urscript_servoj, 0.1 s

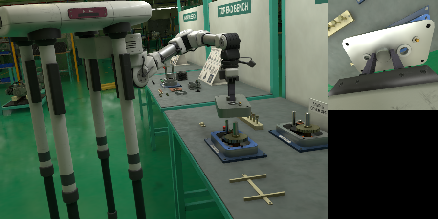R joints -14 108 83 119 70 88 -68, 517 -303 1006, 0 1 -100, -61 -79 -1, 40. Torso joints 637. Base. Camera -461 -1304 1309, 53 82 -23, 83 -56 -9
servoj([-0.2523, 1.8905, 1.4428, 2.0762, 1.2304, 1.5357, -1.1805])
rq_move(163)
set_torso([0.637])
set_base([0.000, 0.000, 0.0000])

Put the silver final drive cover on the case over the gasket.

servoj([-0.1281, 1.8890, 1.4207, 2.0596, 1.2183, 1.5512, -1.4090])
rq_move(255)
set_base([0.000, 0.000, -0.0001])
